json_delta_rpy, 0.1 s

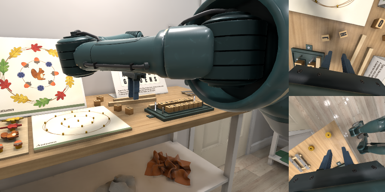R 343 -241 93, 1 -1 -100, -96 29 -1, 32. L 499 154 56, -1 0 -100, 100 -3 -1, 31. Base. Camera -133 480 234, 83 -49 -25, -51 -86 2

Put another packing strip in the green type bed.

{"left": {"position": {"x": 17.8, "y": 14.1, "z": -2.1}, "rotation": {"roll": -0.1, "pitch": 0.1, "yaw": -0.8}}}
